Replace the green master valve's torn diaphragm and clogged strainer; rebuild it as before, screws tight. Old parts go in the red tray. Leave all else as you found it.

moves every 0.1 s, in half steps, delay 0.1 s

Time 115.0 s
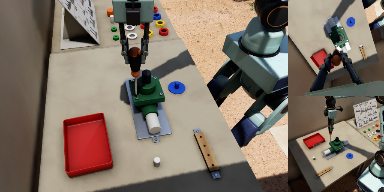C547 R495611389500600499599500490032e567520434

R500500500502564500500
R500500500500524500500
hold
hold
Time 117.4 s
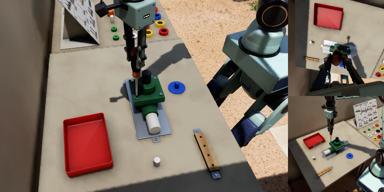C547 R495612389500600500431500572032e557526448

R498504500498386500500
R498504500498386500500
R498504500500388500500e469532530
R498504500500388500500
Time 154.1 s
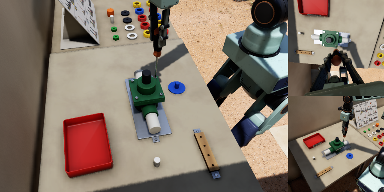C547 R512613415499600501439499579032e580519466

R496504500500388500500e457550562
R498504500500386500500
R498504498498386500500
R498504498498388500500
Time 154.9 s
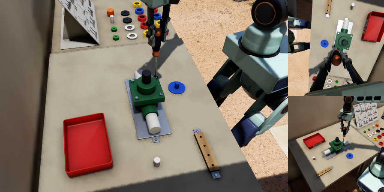C547 R512613414500600501427500431032e562541486

R500504500498434500500
R500504500498476500500
hold
hold
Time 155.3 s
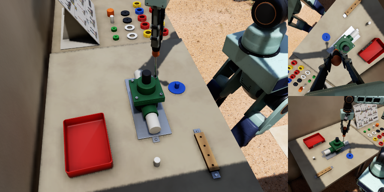C547 R512613414499600500469500405032e557548489

R498494500
R498486500500506498500e498498498
R498486500500546500500e513478492
R500494500500588500500e530456484
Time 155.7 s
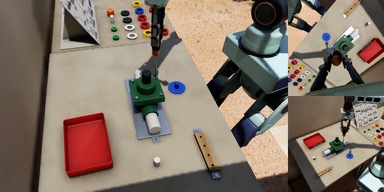C547 R512612414499600500469500405032e557548489

R502500502500608500500
R500500502500610500500
R500498502498610500500
R500498500498610500500e544450464
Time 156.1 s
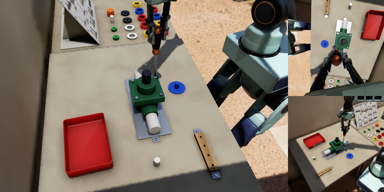C547 R512611415500600501418500443032e565537484

R502498500500612500500
R502500500500612500500
R502500500500610500500e542454449
R502498502500610500500
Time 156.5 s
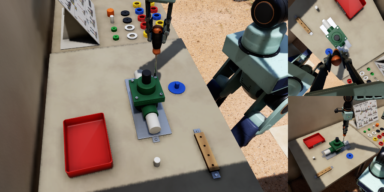C547 R512611415499600500406499533032e575525474

R500498502500610500500
R502500500500610500500e537466437
R502500498500610500500
R500500498500612500500
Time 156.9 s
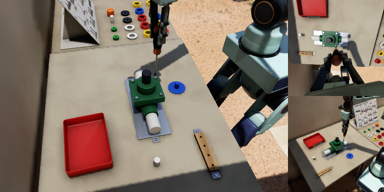C547 R512611415500600500460499592032e583517461

R502498498500610500500e524484449
R500498498500610500500
R500500500500610500500
R500500498500610500500e511494473
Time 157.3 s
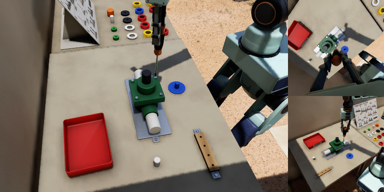C547 R512611415500600500542500591032e588513449

R502500498500610502500
R500500500500610502500
R500500498500610500500
R498500498498610500500e498500496
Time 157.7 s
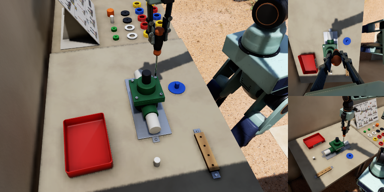C547 R513611414499600501595501530032e591512443

R498500500500610500500
R498500500500604500500
R498500498500566500500
R500500500500524500500
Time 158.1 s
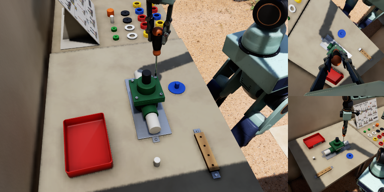C547 R512611414500600500588501452032e590512442

hold
R500500500500500500500
hold
R500500500
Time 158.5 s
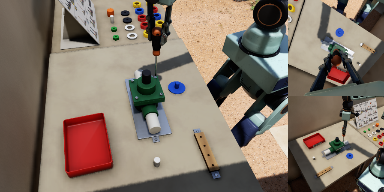C547 R512611414499600500582501443032e590512442

R502510500
R502518500500494500500
R500514500500454500500
R500508500500412500500
